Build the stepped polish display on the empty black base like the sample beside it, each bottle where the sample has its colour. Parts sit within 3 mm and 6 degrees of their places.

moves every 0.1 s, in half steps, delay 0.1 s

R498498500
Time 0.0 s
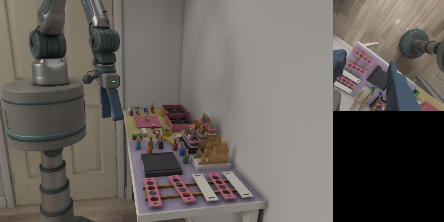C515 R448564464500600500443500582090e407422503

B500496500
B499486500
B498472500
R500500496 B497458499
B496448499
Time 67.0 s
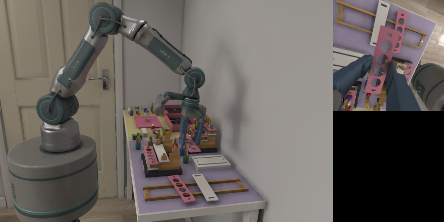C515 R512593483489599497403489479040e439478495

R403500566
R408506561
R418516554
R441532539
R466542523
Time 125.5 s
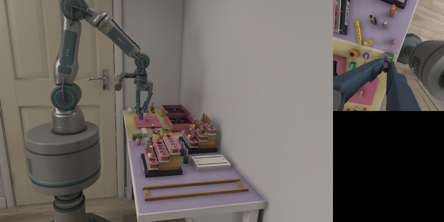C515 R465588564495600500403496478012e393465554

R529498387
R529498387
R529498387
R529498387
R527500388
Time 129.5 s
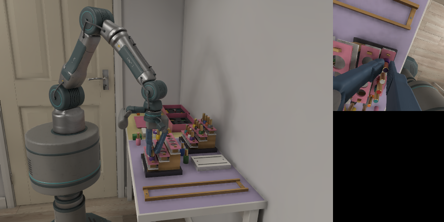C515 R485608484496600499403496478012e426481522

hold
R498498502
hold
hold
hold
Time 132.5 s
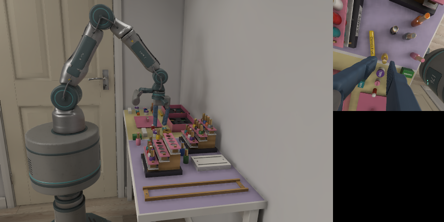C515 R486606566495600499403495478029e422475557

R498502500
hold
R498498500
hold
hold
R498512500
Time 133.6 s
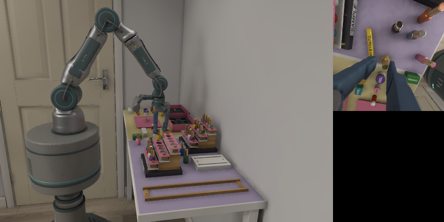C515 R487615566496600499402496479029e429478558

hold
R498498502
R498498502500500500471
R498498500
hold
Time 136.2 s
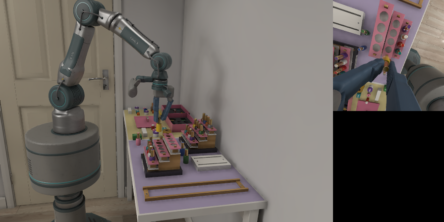C515 R490586513496600500402496479012e416472538

R497534488
R498522496
hold
hold
hold
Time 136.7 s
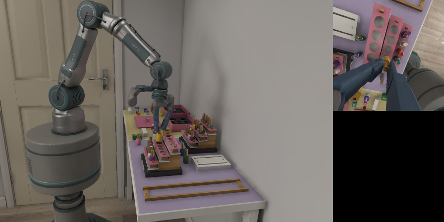C515 R490592510496600499402496479012e419474537

R496502500
R498506500
R498510500
R498514500
R498528500
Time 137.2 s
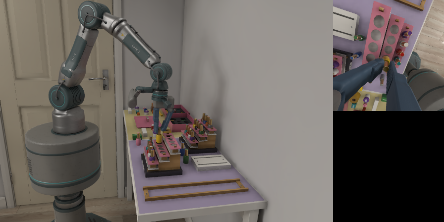C515 R490594510496600499402496479012e419474536

R498536500
R498526500
R496508500
hold
hold
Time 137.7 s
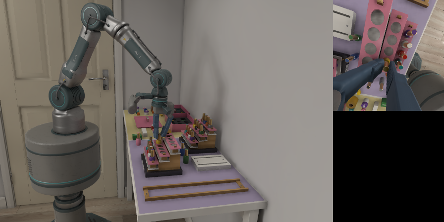C515 R490600510496600499402496479012e423476535

R498498500498500500510
R498498500498500500504
hold
hold
hold
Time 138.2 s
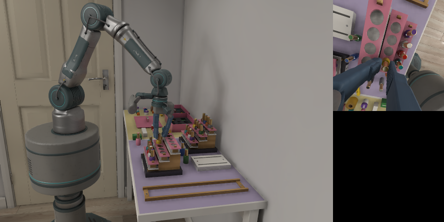C515 R490600510496600499402496479017e423476535

hold
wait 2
R496480500
R496466500
R496462500
R496472504
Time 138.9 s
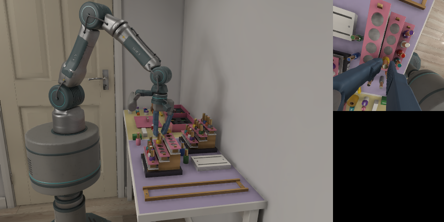C515 R490596510496600498402496479017e421475536

R499480516
R499486534502500500513
R499490562
R498496584
R500508600
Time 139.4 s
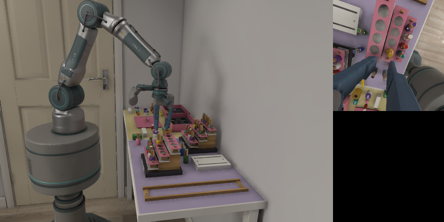C515 R490593519496600499402496479030e418473539

R500520600
R499536588
R499548568
R499552544
R498546524
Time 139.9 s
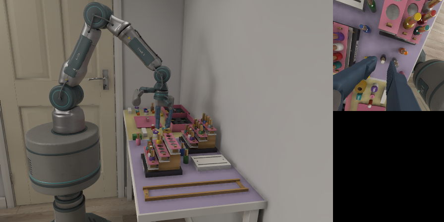C515 R491601540496600499402495479030e421474547

R497532510
R498520504
hold
R498502500
hold
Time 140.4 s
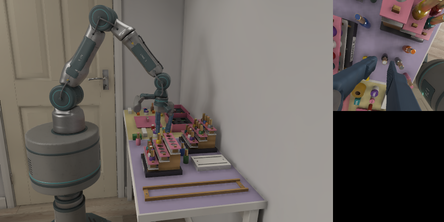C515 R491608543496600499402496479030e426476548

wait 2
R498512500500498500500
R498526500
R498534500
R500530500
R502520502
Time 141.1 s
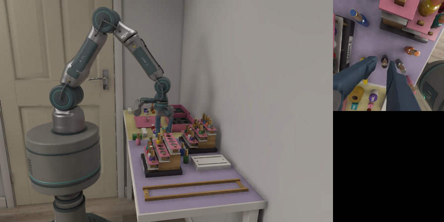C515 R491614543495600499403495478030e429478548

R502512502
hold
hold
hold
R498498500500500500470
hold
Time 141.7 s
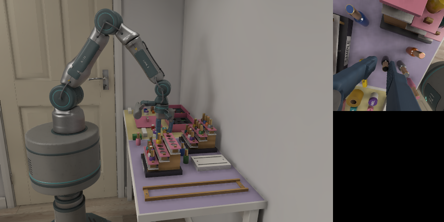C515 R492616543496600499403495478030e432480548

hold
hold
hold
hold
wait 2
R498474500
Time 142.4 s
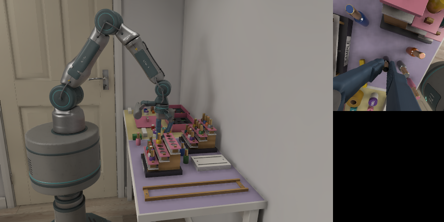C515 R492616543495600499403495478012e432480548

R498448498
R498420494
R497408488
R498400474
R499400460
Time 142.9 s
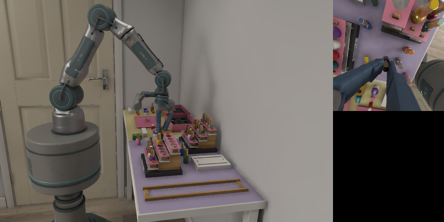C515 R492600541496600499403496478012e420473547

R498412444
R499424430
R499446414
R500462402
R498482398
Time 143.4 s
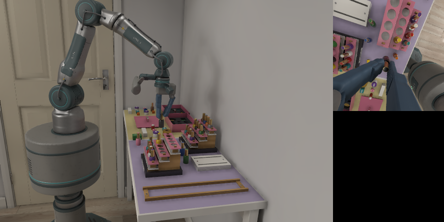C515 R492582526496600500403496478012e413471543

R498496402
R498518420
R497536440
R498546468
R497548488
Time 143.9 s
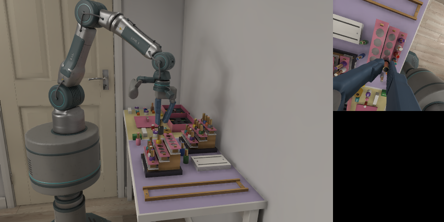C515 R492584504495600500403496478012e417473535

R498536500498500498500
R498522502
hold
hold
R498498500
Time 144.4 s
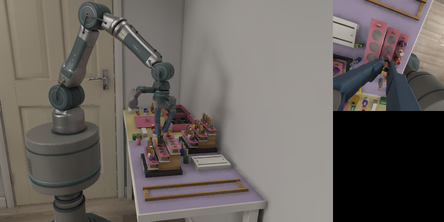C515 R492592502496600499403496478012e421475533

hold
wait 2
R496500500
R496506500
R498510500
R498514500
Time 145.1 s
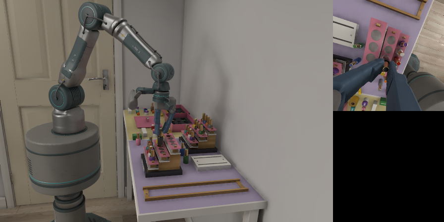C515 R492594502496600499403496478012e422476533

R498526500
R496536500
R498526500
hold
R496498500500500500500
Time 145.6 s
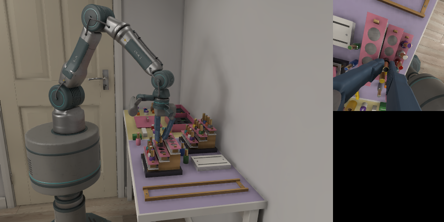C515 R492600502496600499403496478012e425478532

hold
hold
hold
R498496500500500500510
R498496500500500500505
hold
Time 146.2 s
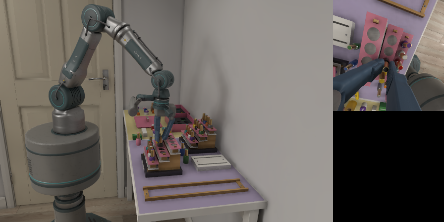C515 R492600502496600499403496478013e425478532

hold
hold
hold
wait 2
R496482500
R496466500
